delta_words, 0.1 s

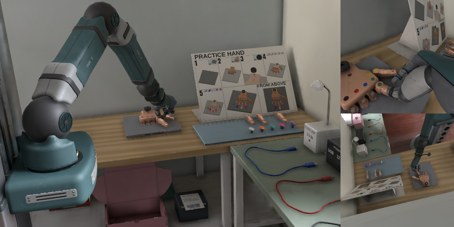R -66 534 1553, -28 84 47, 87 0 50, 3, tips 15 34 124, 16 59 125, 7 44 75. Base. Camera 591, -2 32 95, 100 6 0

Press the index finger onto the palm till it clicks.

R left 7 away 13 tipaway 0 close 3t500503500i500496500m500500499 B500500500
